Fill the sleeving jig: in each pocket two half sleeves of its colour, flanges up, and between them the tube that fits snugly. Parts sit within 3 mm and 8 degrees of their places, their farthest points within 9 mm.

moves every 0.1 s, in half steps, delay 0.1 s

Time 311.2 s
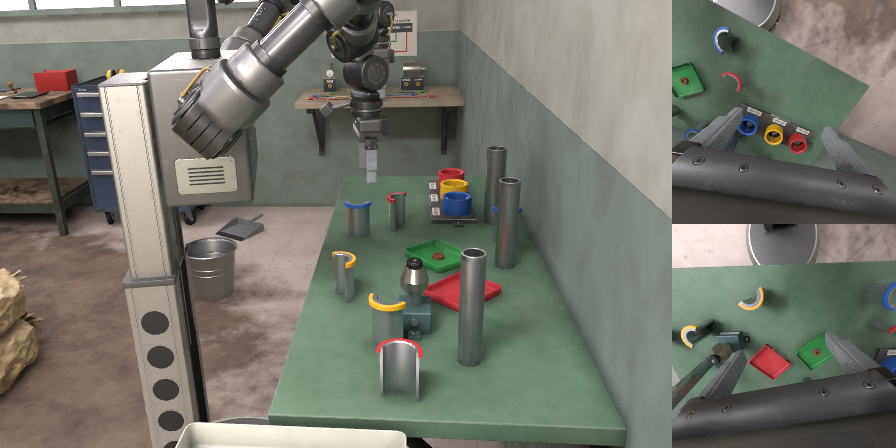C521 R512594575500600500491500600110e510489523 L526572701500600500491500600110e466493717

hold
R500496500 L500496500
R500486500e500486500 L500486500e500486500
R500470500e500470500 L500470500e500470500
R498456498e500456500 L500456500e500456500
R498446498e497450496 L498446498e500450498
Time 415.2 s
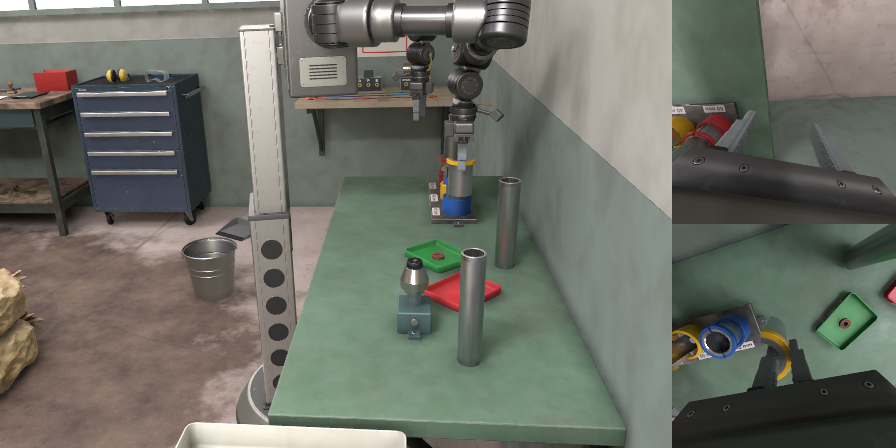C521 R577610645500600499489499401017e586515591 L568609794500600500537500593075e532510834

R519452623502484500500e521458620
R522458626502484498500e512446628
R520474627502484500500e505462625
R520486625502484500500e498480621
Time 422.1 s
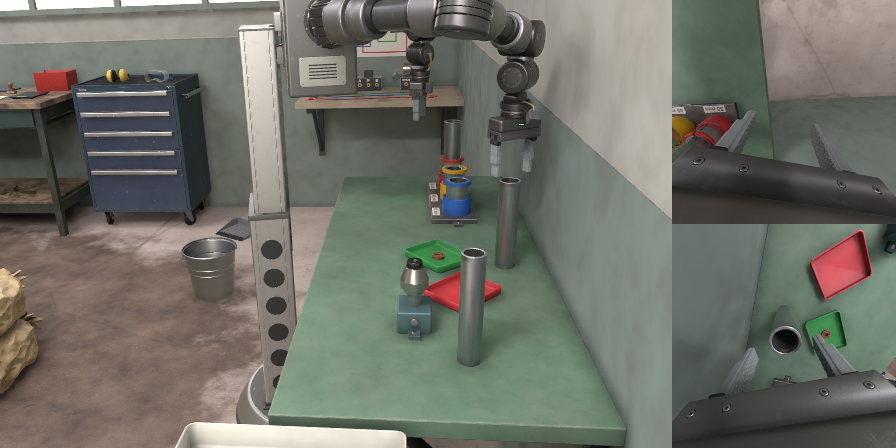C521 R594601591500600500408500461077e556509550 L568609794500600500537500593075e532511834

hold
R500508498
R499516496
R499528496
R500534498
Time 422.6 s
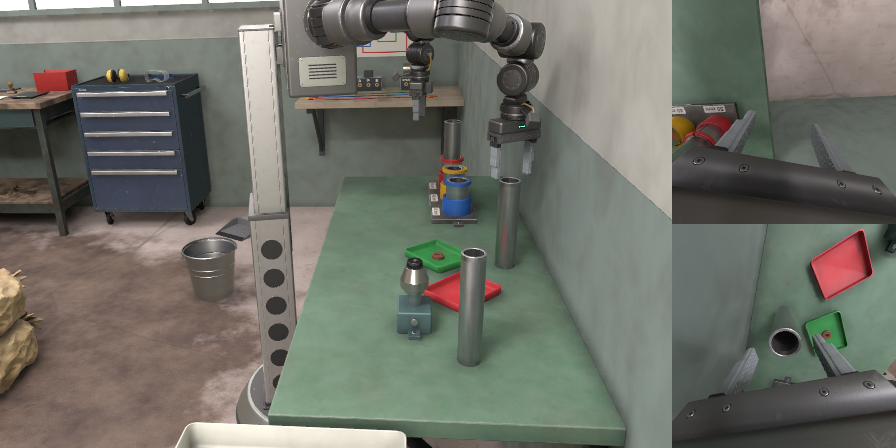C521 R594603591500600500408500461077e556510550 L567609794500600500537500593075e532511834

R500532500
R500526500
R500516500
hold
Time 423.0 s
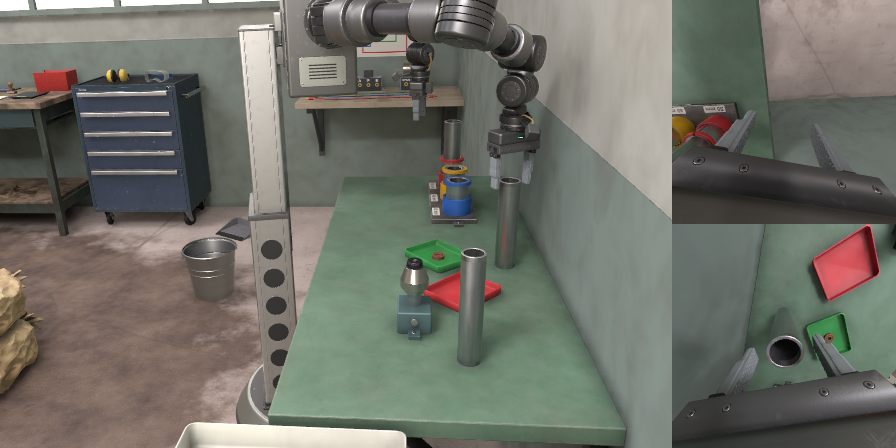C521 R594609591500600500408500461077e557513551 L568609794500600500537500593075e532511834

R500502500
hold
hold
R500508500
R500518500
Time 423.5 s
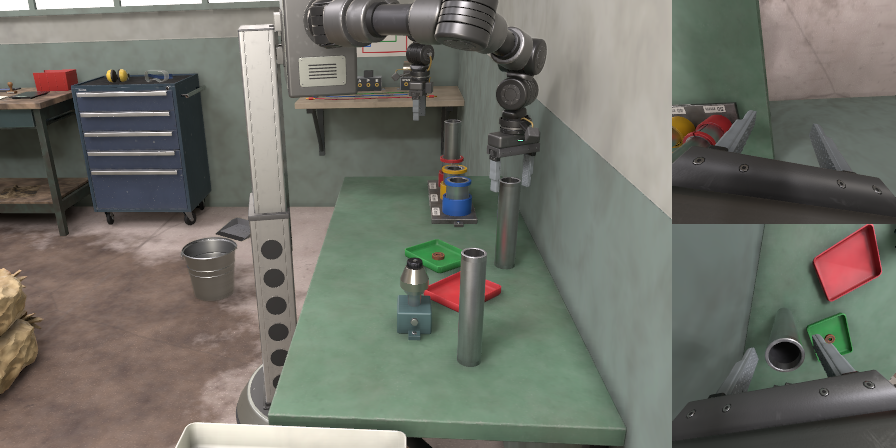C521 R594610591500600500408500461077e557514551 L568609794500600500537500593075e532511834

R498528500
R498530500e507506505
R500522500e507502505
R502510500500500498460e502502502
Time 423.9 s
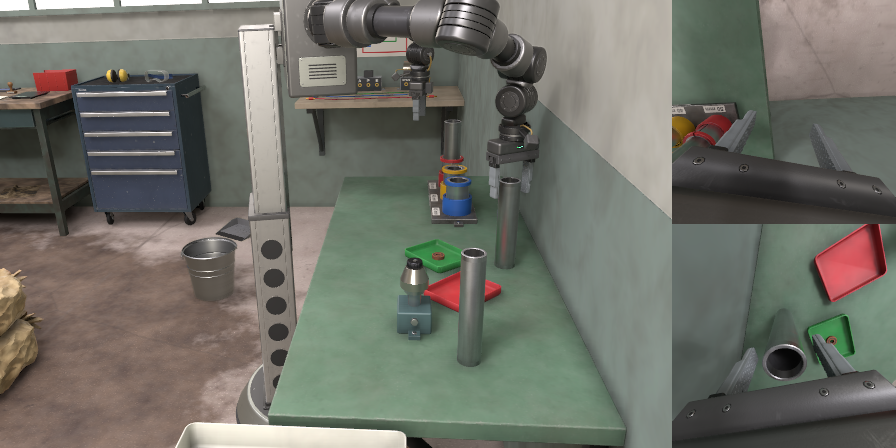C521 R594614591499600500408500461077e558516552 L568609794500600500537500593075e532511834

R500502500500500498460
R498500500500500500460
R498500500500500500460
R500500500500500500460
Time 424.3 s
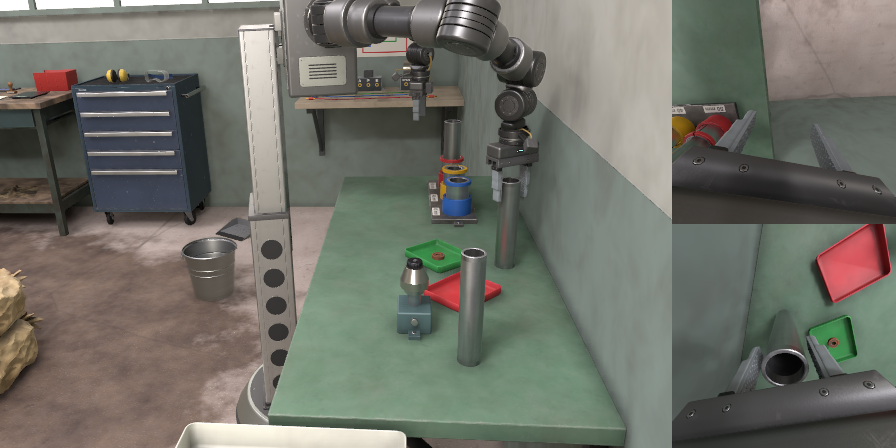C521 R594616590500600500408500461054e558516552 L568609794500600500537500593075e532510834

R500500500500500500490
R500498500500500500490
R500488500500500500490
R500474502
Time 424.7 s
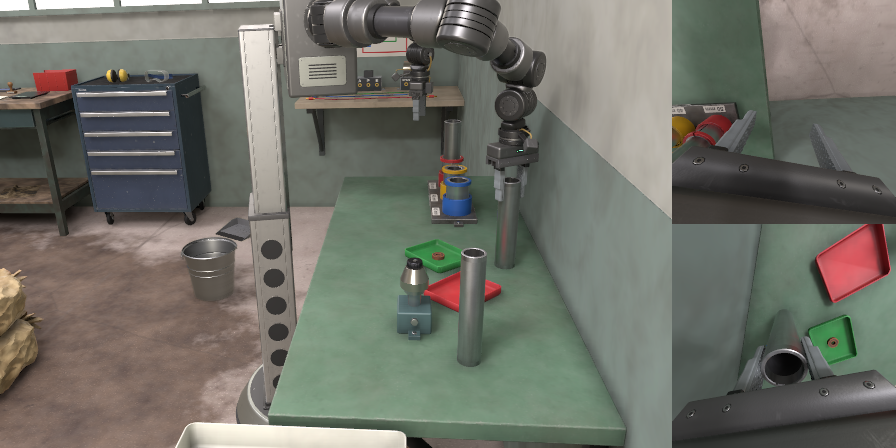C521 R594616591500600500408500461047e558516552 L568609794500600500537500593075e532511834

R500454508500498500500
R498442519500494498500
R493434546500484498500
R489434574500476500500
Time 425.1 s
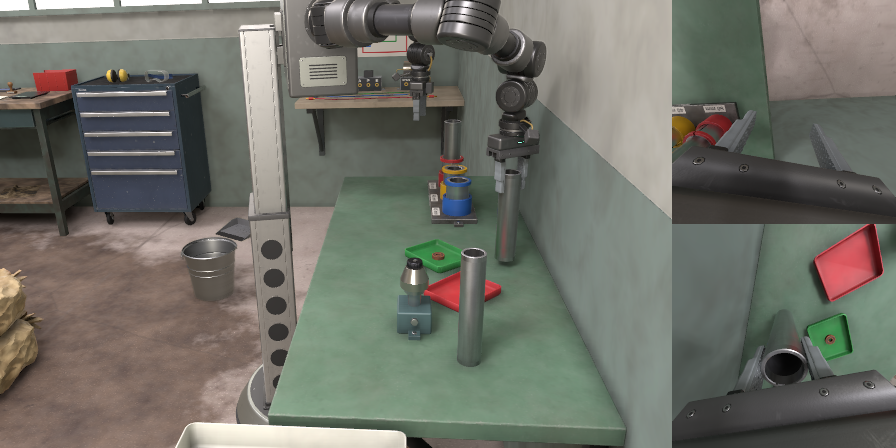C521 R594609591500600500408500460047e558513552 L568609794500600500537500593075e532510834

R484434601500466500500
R483436618500460500500e556454564
R482436630502456500500e562434583
R480436633502456500500e561428598
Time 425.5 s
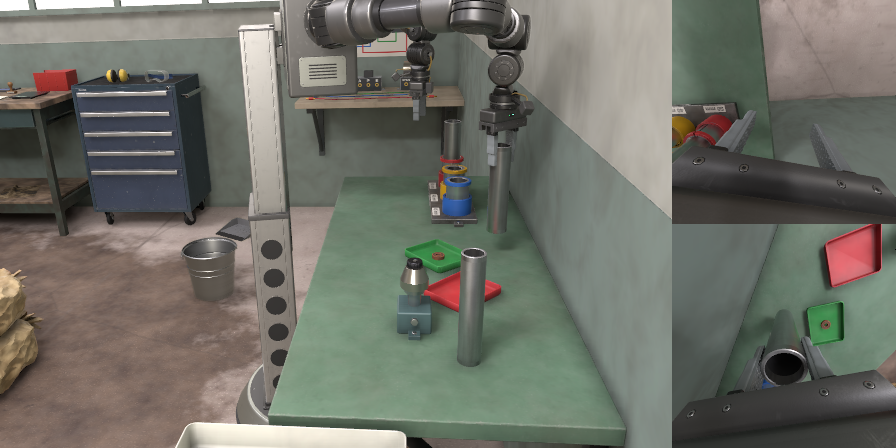C521 R591597609500600499419500442047e566506560 L568609794500600500537500593075e532510834

R476438633500456500500e559436606
R477442635500456500500e556452611
R477448635500454500500e549456621
R477458635502454500500e541464622
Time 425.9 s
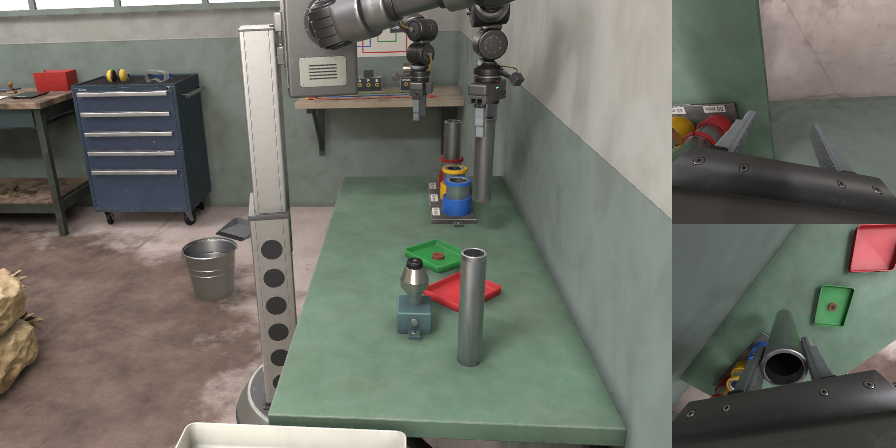C521 R587586635500600499440499420047e578494580 L568609794500600500537500593075e532511834

R477474635502454500500e535472632
R478488629502456500500e530488625
R478500613500460500500e523498614
R482506591500466500500e515502593
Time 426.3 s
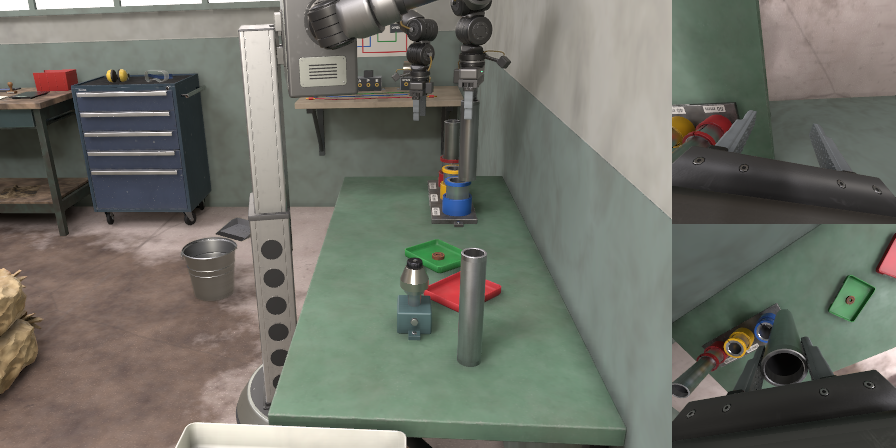C521 R583581661500600500467500406047e585489605 L568609794500600500537500593075e532511834

R487510566500474500500e509504572
R491510547502480500500e504506550
R495506526e502506528
R498500509500496500500e500502512
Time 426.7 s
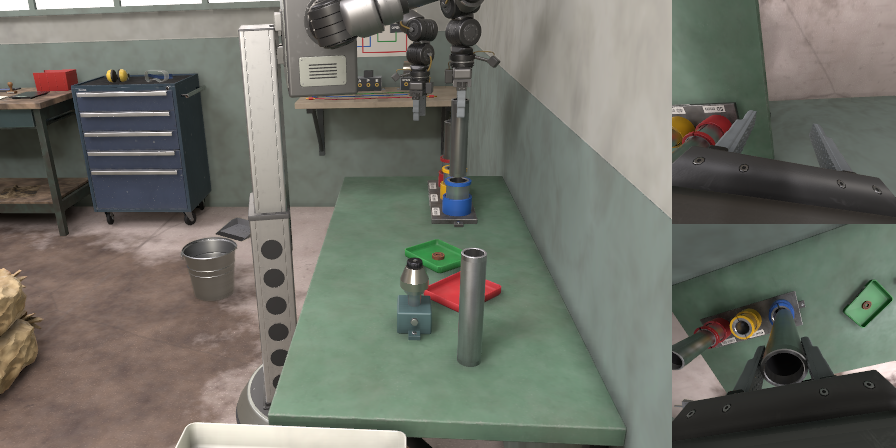C521 R580584676500600500486500401047e587490620 L568609795500600500537500593075e532511834

R500496500e500500502
Re500498498
R498496500
hold
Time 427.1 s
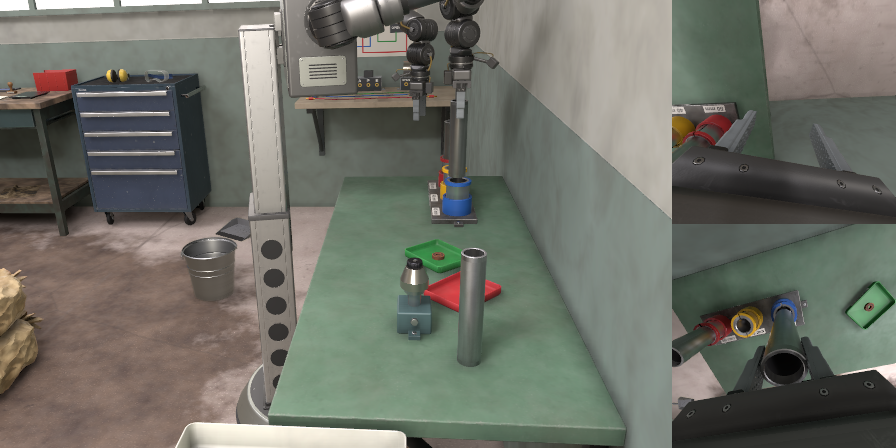C521 R580585677500600500488500401047e588491622 L568609794500600500537500593075e532511834

hold
hold
hold
R498494498
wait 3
R502500498
R505506497
R504514497
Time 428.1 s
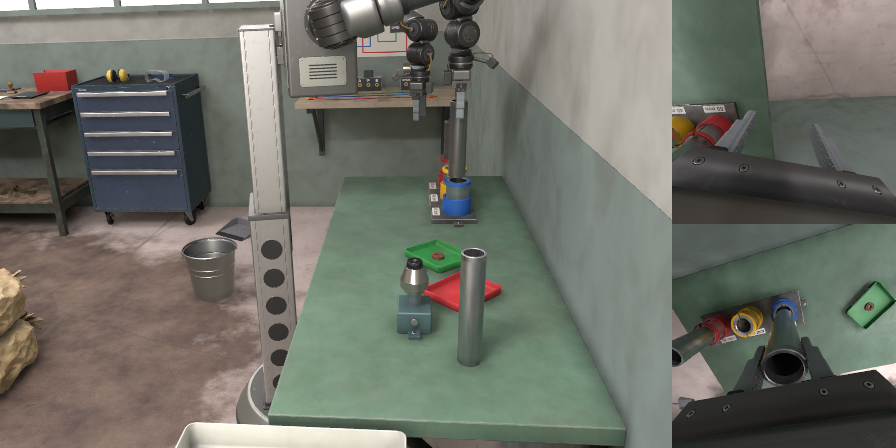C521 R580585677500600500488500401047e588491622 L568609794500600500537500593075e532511834

R502518498
R498520498
R498518500
R498512500
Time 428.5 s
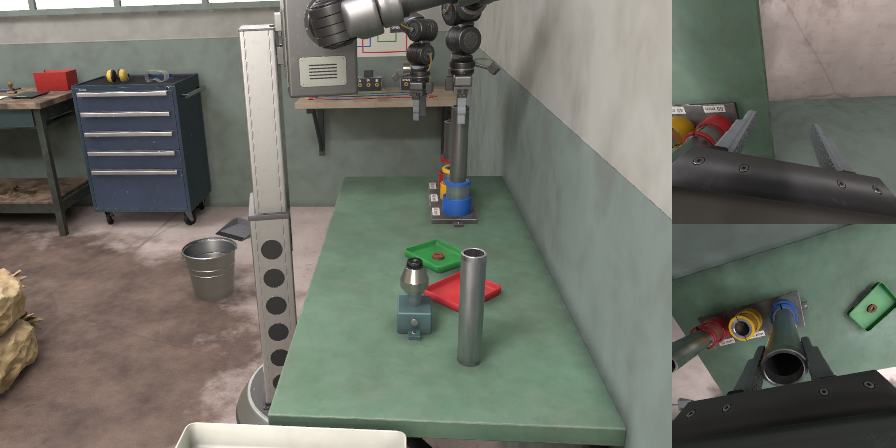C521 R581589677500600500488500401047e589495622 L568609794500600500537500593075e532511834

R498508500
hold
hold
R498500498
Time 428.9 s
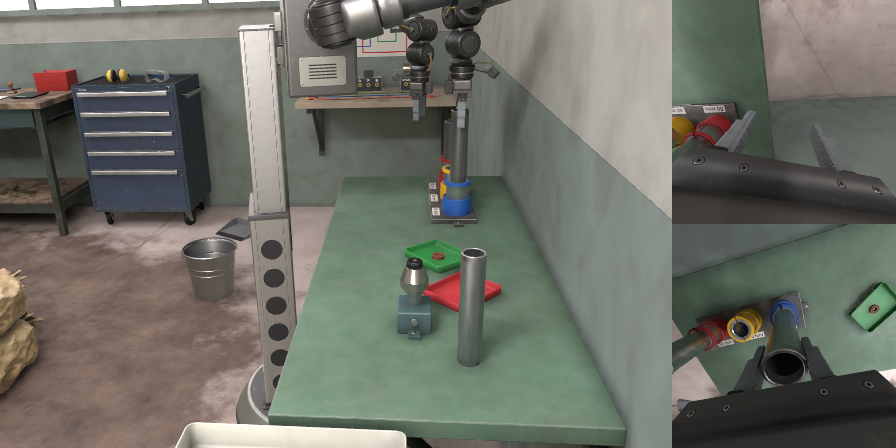C521 R581591677500600500488500401047e589496622 L568609794500600500537500593075e532511834

hold
hold
hold
R500508500
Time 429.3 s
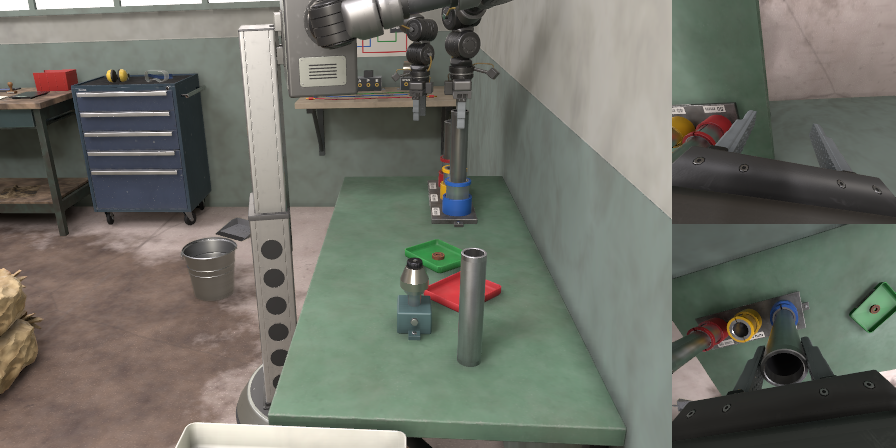C521 R581591677500600500488500401047e589497622 L568609794500600500537500593075e532511834

R500520500
R498538500e506526507
R498552500e506538511
R498562500e506544511
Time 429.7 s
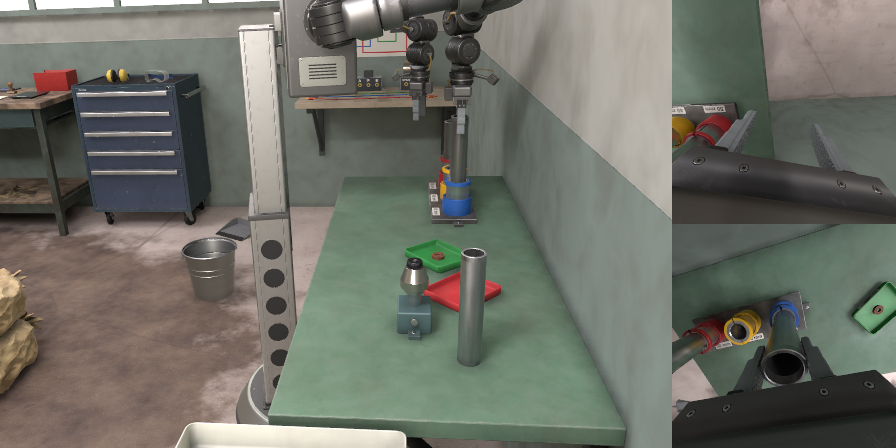C521 R581597677500600500488500401047e590500623 L568609794500600500537500593075e532511834

R500564498
R500558498
R498548498
R498538500
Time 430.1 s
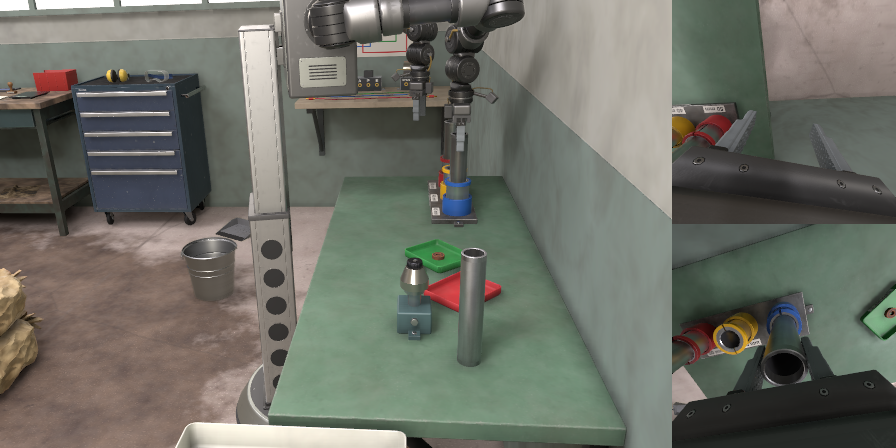C521 R581609677500600500487500401047e591509625 L568609794500600500537500593075e532511834

R498526500
R498514500
R498514500
hold
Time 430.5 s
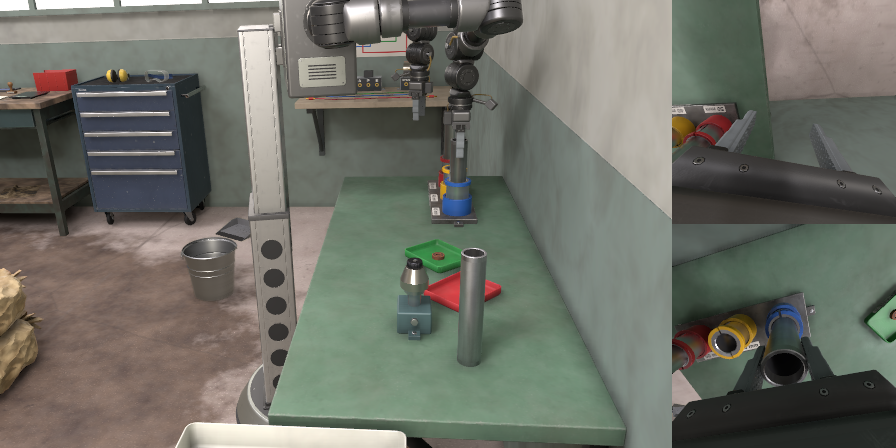C521 R581612677501600500488500401047e591513625 L567609794500600500537500593075e532511834

hold
R498516500500500500512
hold
hold
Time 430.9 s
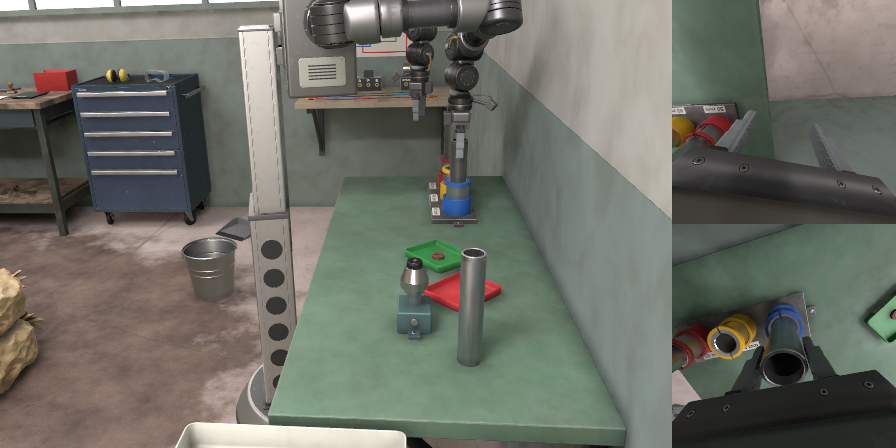C521 R581613677500600500488500401058e591513625 L567609794500600500537500593075e532511834

hold
R500496498500500500510
R500486498
R500474498
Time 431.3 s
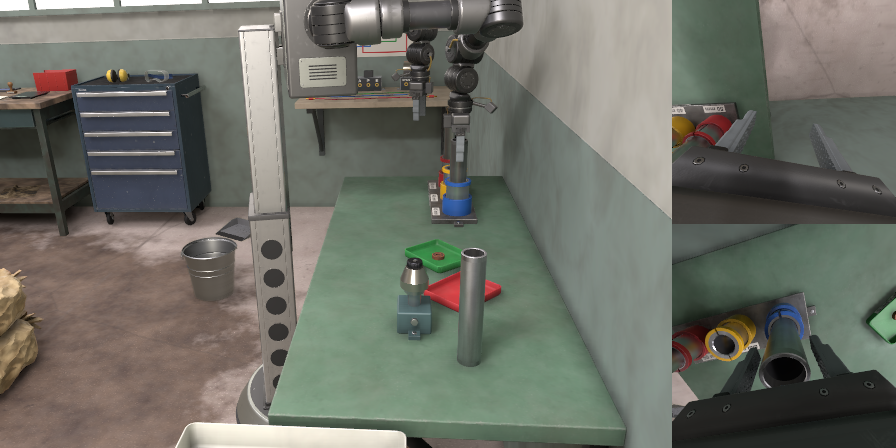C521 R581614677500600500488500401069e591514626 L568609794500600500537500593075e532511834

R500452500
R500434500
R499430496
R498440488500504500500e494446481
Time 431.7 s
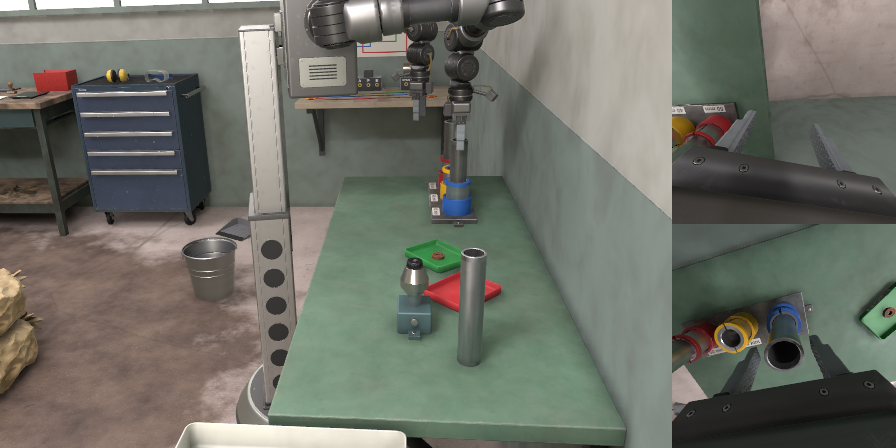C521 R581604677501600500488500401069e591508624 L568609794500600500537500593075e532511834

R492458463500510500500
R489472435500518502500
R485484405500526502500
R480490382500532500500
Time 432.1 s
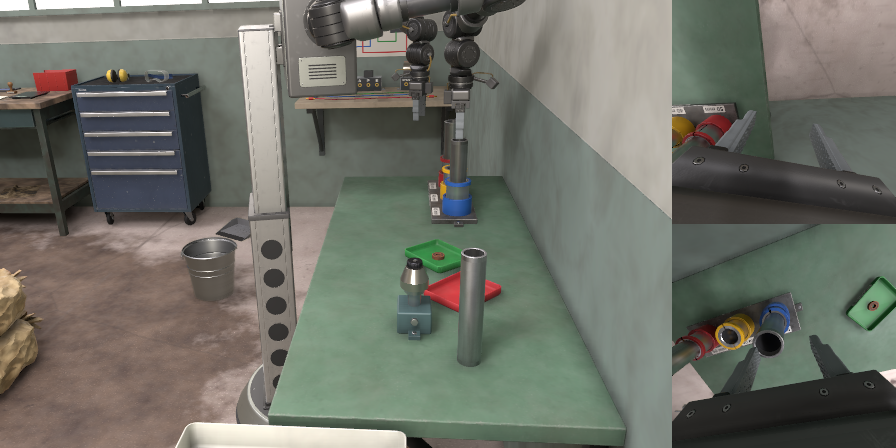C521 R579596668500600500479500402069e589500617 L567609795500600500537500593075e532511834

R475498368500536500500
R472504363500538500500e460502367
R470514363500540500500e451510361
R470524365500540500500e440520365
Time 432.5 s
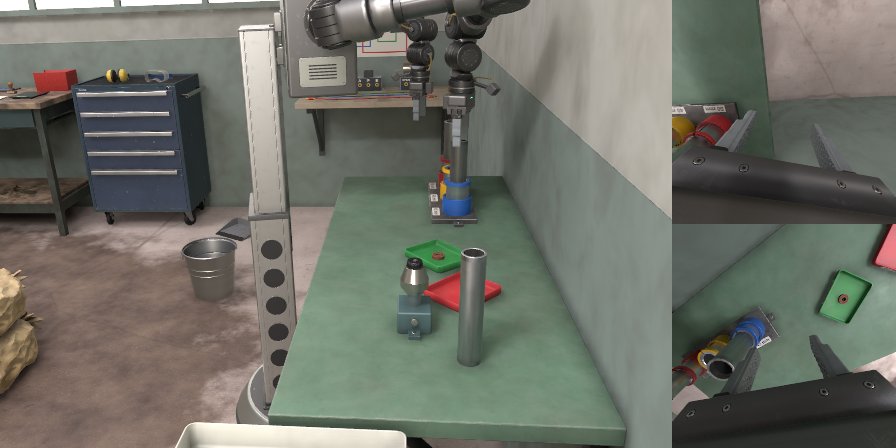C521 R575596643501600500456501410069e584500593 L568609794500600500537500593075e532511834

R469536370500540500500
R468548372498538500500
R466558376498538500500
R467566380498538500500
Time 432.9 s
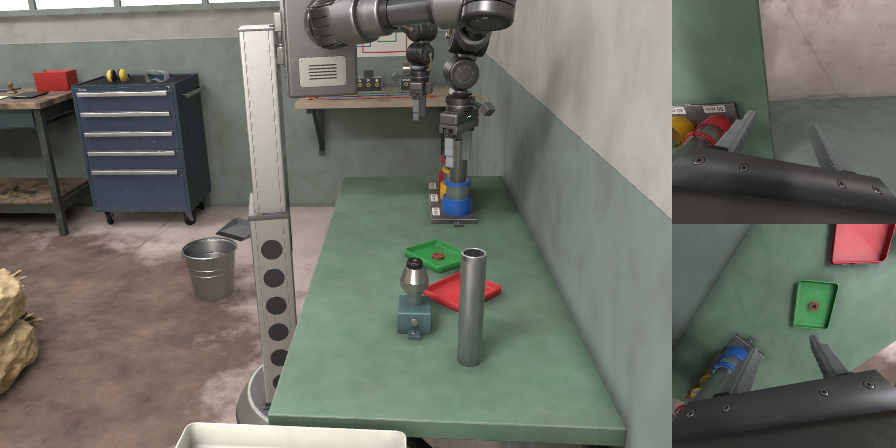C521 R569604618501600500434501425069e571506566 L568609794500600500537500593075e532511834

R468570382500542500500
R468568382500544500500
R469554378500548500500
R472536373498552500500
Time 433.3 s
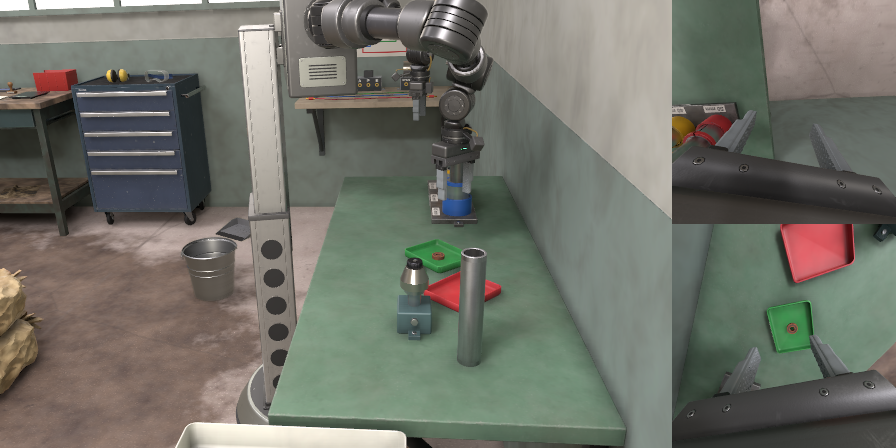C521 R563617595500600500416500446069e550517546 L568609794500600500537500593075e532511834

R477508380500554500500
R484486391500550500500
R488470404500546500500
R492464412498542500500
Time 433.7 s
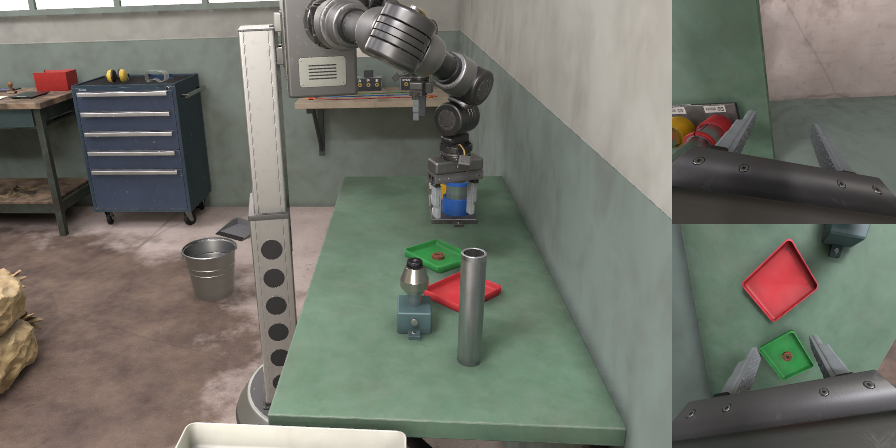C521 R559618571500600501402500479069e525519533 L567609794500600500537500593075e532511834

R493460416498542500500
R496456413498542500500
R494450399500546500500
R493446387500550500500e437498493
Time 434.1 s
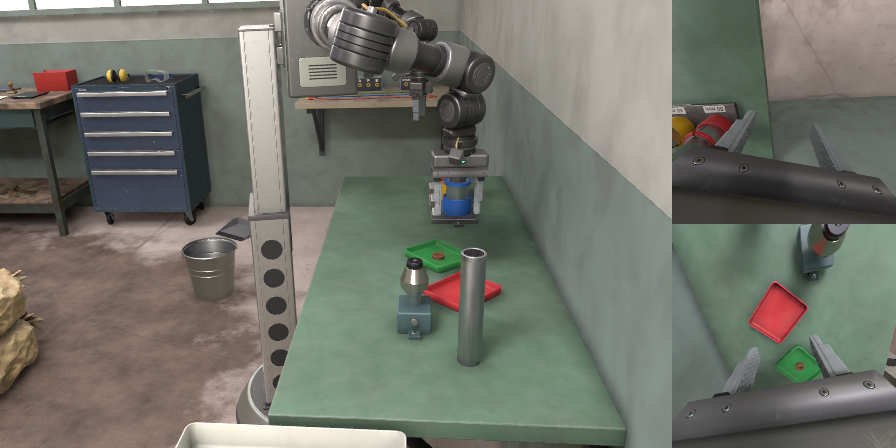C521 R558610554500600500400500507069e509520530 L568609794500600500537500593075e532511834

R489450378500554500500e450486496 Le498500500
R490454371498554500500e467476497
R491466365498550500500e484470499 Le500500498
R492476363498548500500e500468500 Le498500500
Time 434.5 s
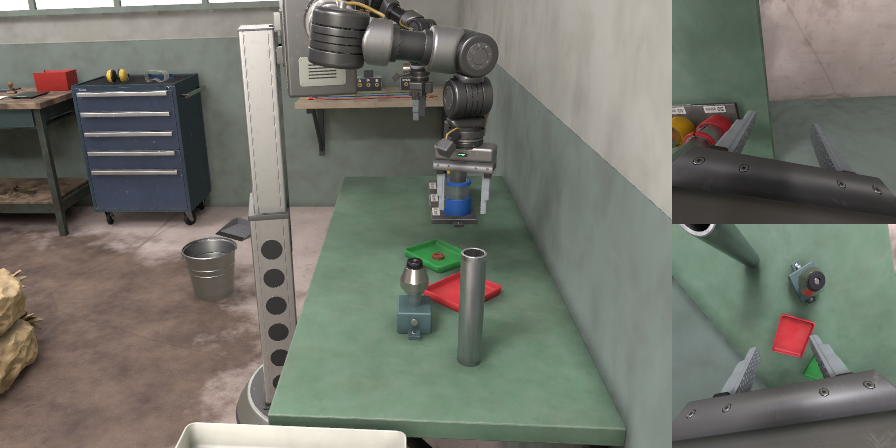C521 R556600530500600501409500542069e498518529 L567609794500600500537500593075e532511834

R489490367498544500500e515474503
R491498377498540500500e527486503
R492508391498532500500e535496503
R494514409498526500500
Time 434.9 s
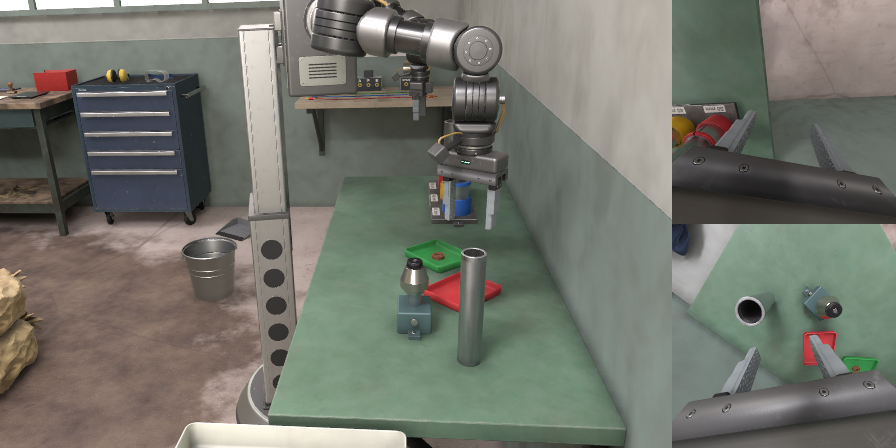C521 R553598505500600501425499567069e500513529 L568609794500600500537500593075e532510834

R494514432498520500500
R499514453498512500500
R499512474498506500500
R500508488
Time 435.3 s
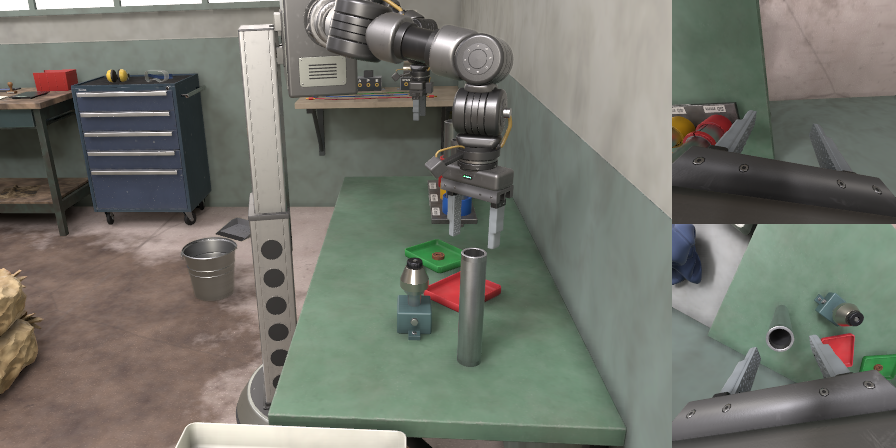C521 R552600492500600501434499575069e507515529 L568609794500600500537500593075e532511834

hold
hold
hold
hold
hold
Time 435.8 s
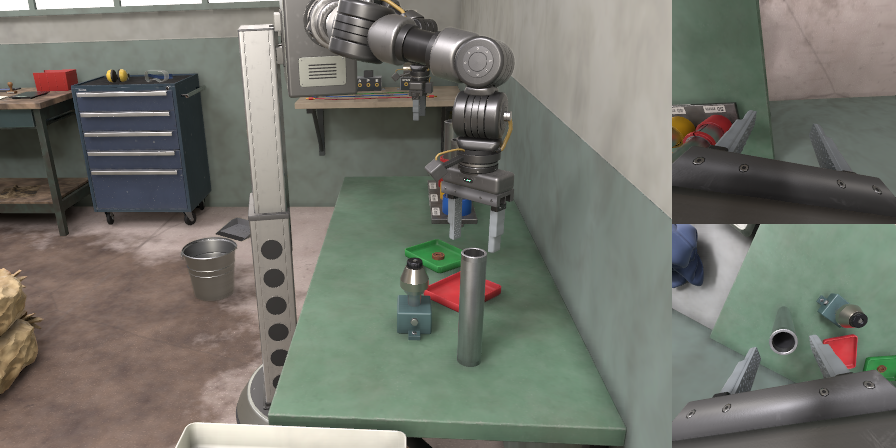C521 R552601492500600500434500576069e508516529 L568609794500600500537500593075e532511834

R502502500
hold
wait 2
R500508500
R500516500
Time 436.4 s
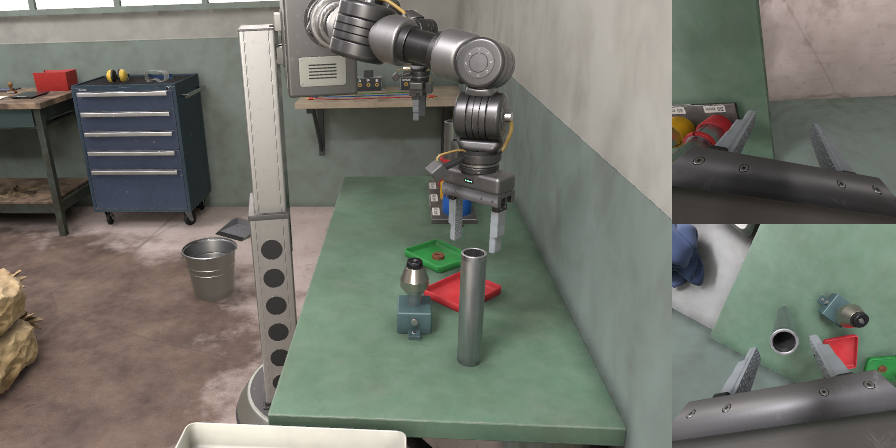C521 R553601492500600500434500576069e509516529 L568609794500600500537500593075e532511834

R500528500
R500532500
R500532500
R500524500
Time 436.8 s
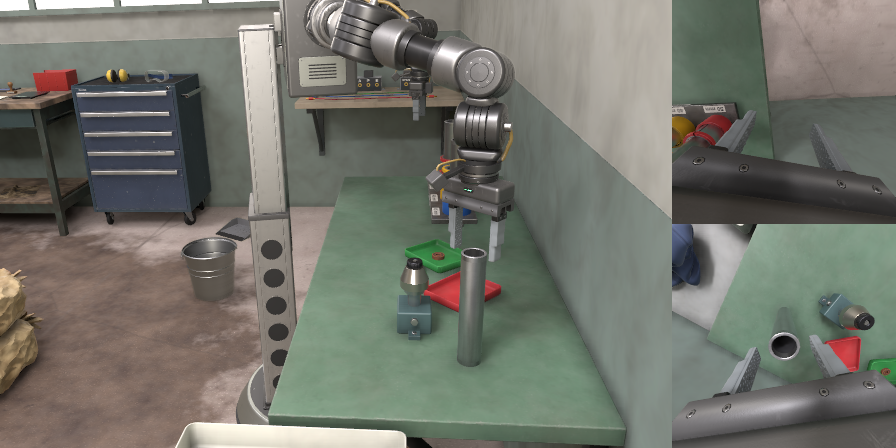C521 R553606492500600500434500575069e510517530 L567609794500600500537500593075e532511834

R500516500
hold
hold
hold
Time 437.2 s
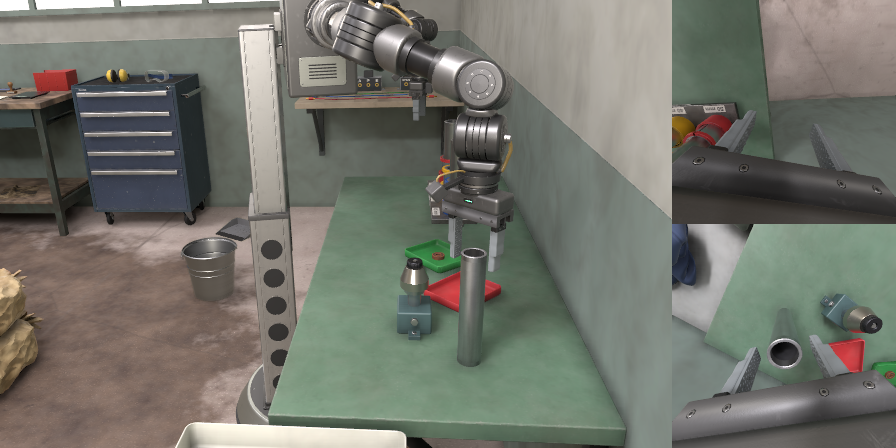C521 R553610491500600500434500576069e511518530 L568609794500600500537500593075e532511834

R500508500
R500518500
R500528500
R500530500
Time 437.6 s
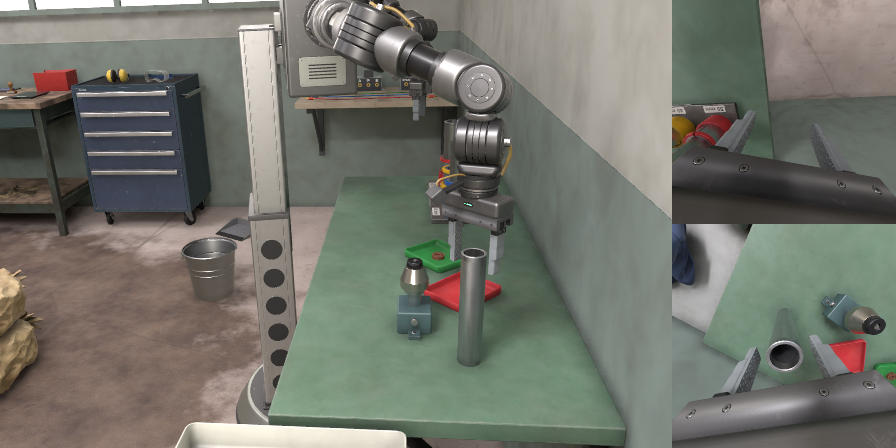C521 R553612491500600500434500575069e511518530 L567609794500600500537500593075e532511834

R500522500
R500510500500500500460
R498502500500500500460
R500500502500500500460
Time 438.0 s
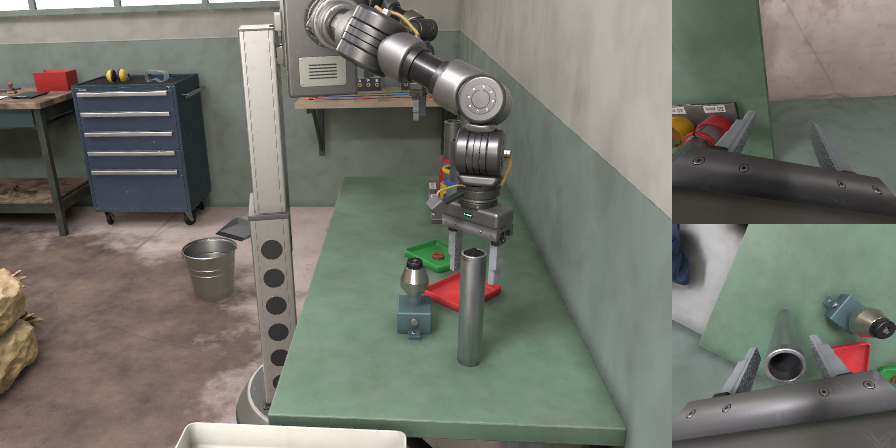C521 R553616491500600500434500576069e513520530 L568609794500600500537500593075e532511834

R500500500500500500460
R500500500500500500460
R500500500500500500460
R500498500498500500490
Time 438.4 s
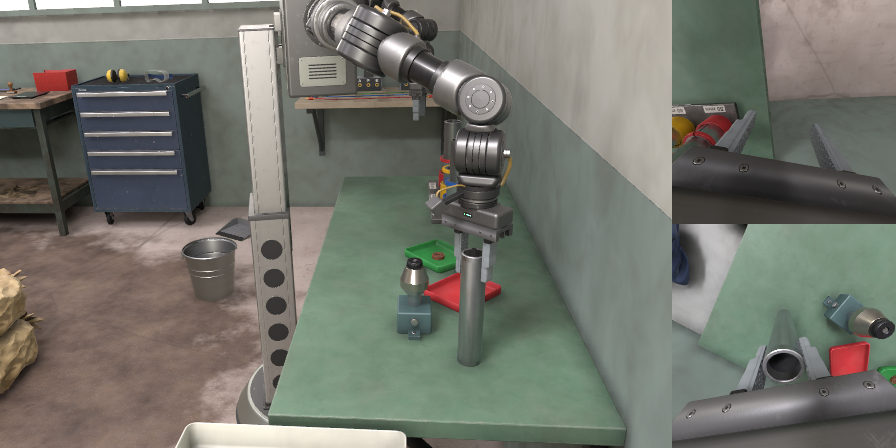C521 R553616492500600500434500576043e513520530 L568609794500600500537500593075e532511834

R500488500500500500490
R500476500500500500490
R501456504
R501444516498498498500
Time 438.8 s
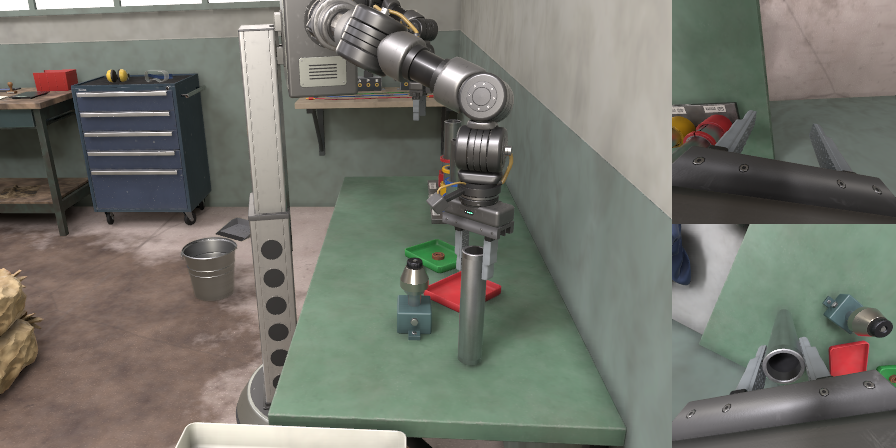C521 R553614491499600500434499575043e512520530 L568609794500600500537500593075e532511834

R507440543500494498500
R515452572500488498500
R525468601502482500500
R531482620502476500500
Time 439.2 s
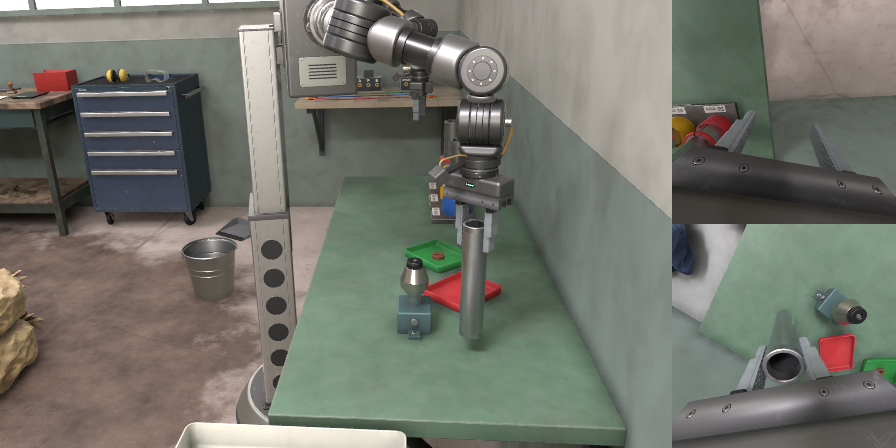C521 R555604501500600499430501572043e506515529 L567609794500600500537500593075e532511834

R533488632502474500500
R531490630500474500500
R529492623500476500500
R527494609502478500500
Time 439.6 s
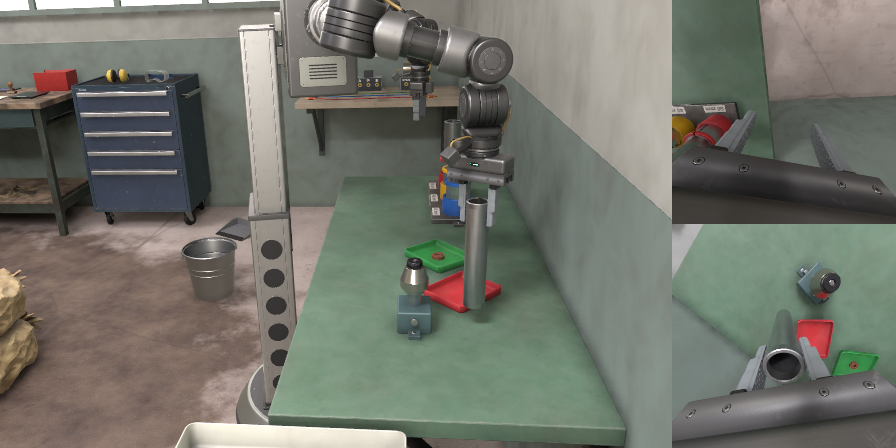C521 R561603525500600499419501559043e504513529 L568609794500600500537500593075e532511834

R522496596502482500500
R522496587502482500500
R519496582500482500500
R521496583502482500500
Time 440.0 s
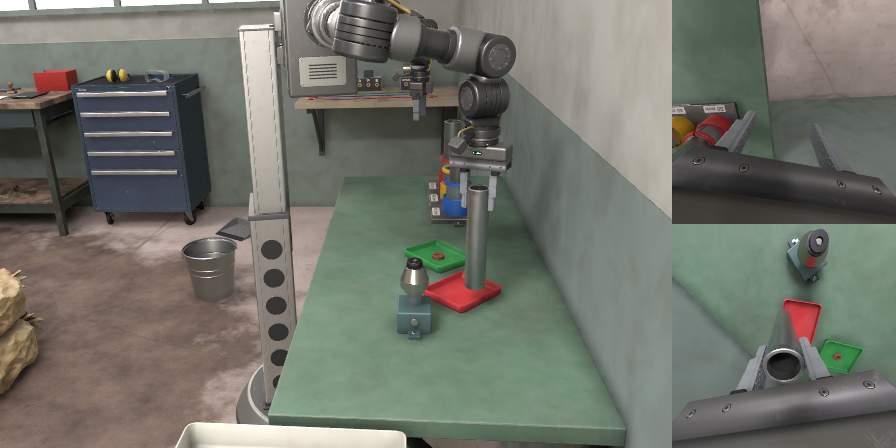C521 R566603544500600499412500548043e509516530 L568609794500600500537500593075e532511834

R520494586500482500500
R521492592500480500500
R523492600500478500500e565518517 Le500500498
R521492604502476500500e573506520
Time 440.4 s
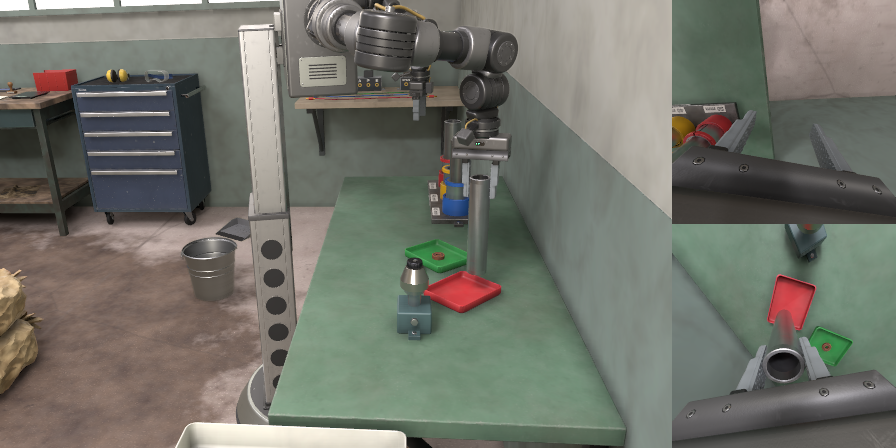C521 R570603560500600499407501536043e518520531 L568609794500600500537500593075e532511834

R525486613502472500500e590490529
R528482625500468500500e607486541
R532476634500466500500e620472555
R533474638500464500500e627452570
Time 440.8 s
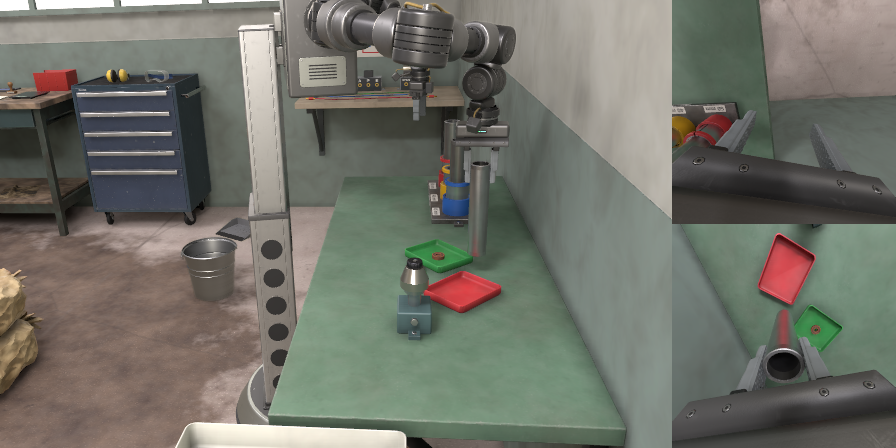C521 R575601583500600499402500517043e535520537 L568609794500600500537500593075e532511834

R534468636502462500500e624434585 Le500498498
R536464636502460500500e619418602
R539460631500460500500e609414614
R543456628500462500500e596428621
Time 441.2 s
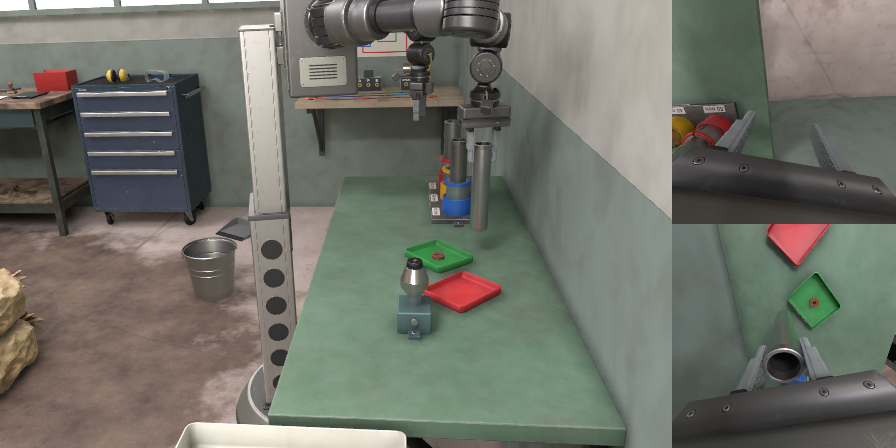C521 R582596609500600500400500492043e560509553 L568609794500600500537500593075e532511834

R547456627500464500500e581448618
R552458626502464498500e567460615
R552460624502466498500e555452619
R552458626502466498500e545444628
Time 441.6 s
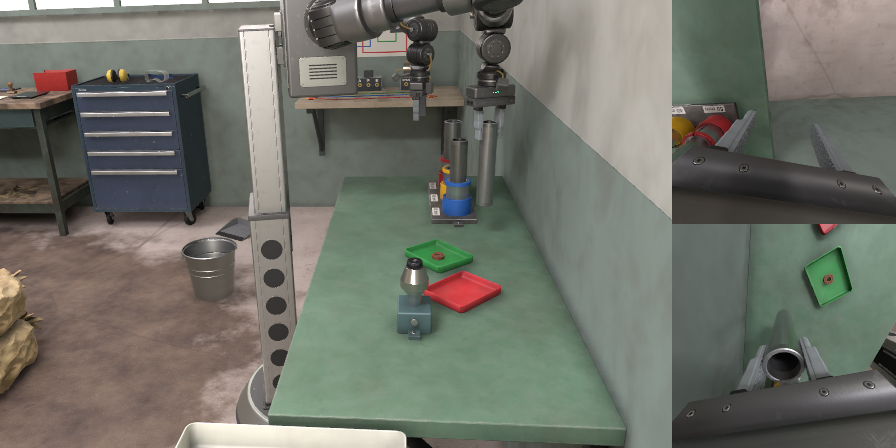C521 R591589634500600499405500467043e577498577 L568609794500600500537500593075e532511834

R547458627500464500500e538456627
R539462631500462500500e530470627
R528468635502458498500e522476628
R512476636502456498500e514482628
